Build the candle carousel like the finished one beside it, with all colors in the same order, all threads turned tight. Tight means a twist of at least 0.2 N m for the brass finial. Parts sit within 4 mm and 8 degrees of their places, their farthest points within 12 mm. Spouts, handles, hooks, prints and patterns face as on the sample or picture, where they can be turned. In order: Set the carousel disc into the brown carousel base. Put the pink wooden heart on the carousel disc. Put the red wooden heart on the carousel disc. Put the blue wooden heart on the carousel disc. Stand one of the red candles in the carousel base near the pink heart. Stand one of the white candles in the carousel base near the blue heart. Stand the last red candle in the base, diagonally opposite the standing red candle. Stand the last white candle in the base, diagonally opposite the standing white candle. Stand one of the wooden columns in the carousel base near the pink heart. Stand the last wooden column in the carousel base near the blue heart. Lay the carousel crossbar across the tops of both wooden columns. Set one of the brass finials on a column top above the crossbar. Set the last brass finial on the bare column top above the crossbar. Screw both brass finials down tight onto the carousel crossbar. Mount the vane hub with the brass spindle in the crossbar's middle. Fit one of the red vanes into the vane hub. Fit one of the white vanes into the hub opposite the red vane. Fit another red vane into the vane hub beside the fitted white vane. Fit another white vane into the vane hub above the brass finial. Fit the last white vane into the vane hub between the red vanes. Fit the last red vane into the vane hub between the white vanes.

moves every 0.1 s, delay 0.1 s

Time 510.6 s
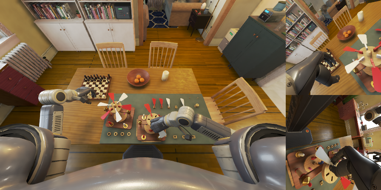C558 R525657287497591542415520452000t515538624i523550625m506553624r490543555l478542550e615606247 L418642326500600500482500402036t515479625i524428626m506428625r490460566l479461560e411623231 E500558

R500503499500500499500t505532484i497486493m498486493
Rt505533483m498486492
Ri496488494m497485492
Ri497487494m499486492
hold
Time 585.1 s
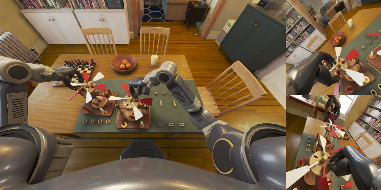C558 R492618319485598487415494552000t515539624i524554626m501554625r490543556l478542551e576619285 L418602325500600501482501402036t515479625i524428626m506428625r490460566l479461560e388602247 E500558

Rm504485491
R500505498
hold
Rm499487493
hold
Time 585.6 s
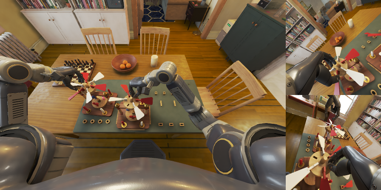C558 R492618319485598487415494553000t514539624i526553625m507554625r490543556l478542551e576619285 L418602326500600501482501402036t515479625i524428626m506428625r490460566l479461560e388602247 E500558

hold
hold
R501505498
R501506498
hold
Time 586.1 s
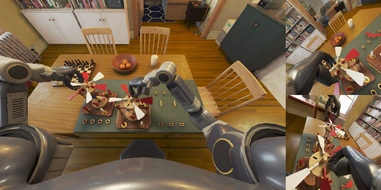C558 R492618319485598487415494553000t514539624i526553625m506555625r490543556l478542551e576619285 L418602325500600501482501402036t515479625i524428626m506428625r490460566l479461560e388602247 E500558

R501505498t504532484i493480490
R501502498501499499500
R501499498501498498500
R499498499503496496500
R498498499504496495500
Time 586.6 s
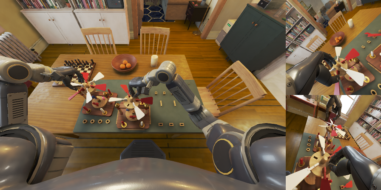C558 R492618319487598488414495551000t513539624i523553625m506555625r490543556l478542551e576618286 L418602325500600501482501402036t515479625i524428626m506428625r490460566l479461560e388602247 E500558

R499498499
R500499499501499499500
R501499499
hold
hold
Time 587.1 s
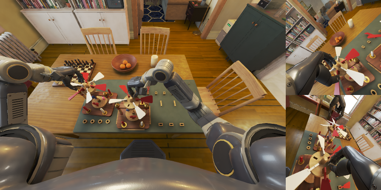C558 R491617319491599490412497548000t512539624i523553625m506555625r490543556l478542551e575616289 L418602325500600501483501402036t515479625i524428626m506428625r490460566l479461560e388602247 E500558

Rt503517494i498490496m500492497
Rt499500500i500499500m500499500
Rt500499500i500501500m500501500
Rt500498500i500503500m500503500
Rt500498499i500504499m500504499
R501500499t501495500i500507500m500506500r500499502l500499501
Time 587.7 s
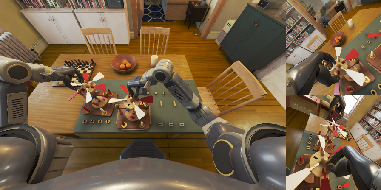C558 R491617319491599490412497548006t512536624i523556626m506557626r490543556l478542551e575616289 L418602325500600501482501402036t515479625i524428626m506428625r490460566l479461560e388602247 E500558

Rt502496500i500505500m500504500r500500504l501497503
Ri501503500r500499504l500499504
Rl500499503
Rt501500500r500497504l500501504
Rr500498504l501499504
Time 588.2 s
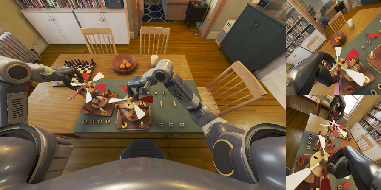C558 R491618319491599490412497548015t514532624i524561625m506562625r490542561l478540555e575616289 L418602325500600501483501402036t515479625i524428626m506428625r490460566l479461560e388602246 E500558

Rr500499504l501499504
R501499499
R501497499r500500502e503497502
R501494499e503495505
R501491499
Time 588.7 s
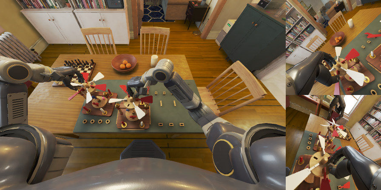C558 R491617319491599490412497548015t515532624i524561625m506562625r490540566l479539560e575615289 L418602325500600501482501402036t515479625i524428626m506428625r490460566l479461560e389602246 E500558

R501488499
R501485499
R501488498
R501494498
R501498499
